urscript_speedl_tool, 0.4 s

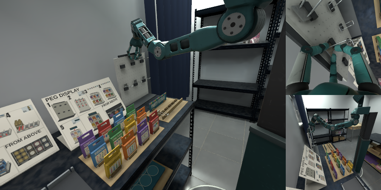R -76 98 1019, -28 93 23, -20 18 -96, 24, tips 0 -23 153, 11 6 149, -22 13 153. Base. Camera 462, -4 37 93, 99 11 0

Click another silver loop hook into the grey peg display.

speedl(in_tool([-0.003, -0.001, 0.022, 0.00, 0.00, 0.00]), a=5)
rq_move(239)
set_thumb([0.000, 0.000, 0.000])
set_index([0.000, 0.000, 0.000])
set_middle([0.000, 0.000, 0.000])
set_base([0.000, 0.000, 0.000])
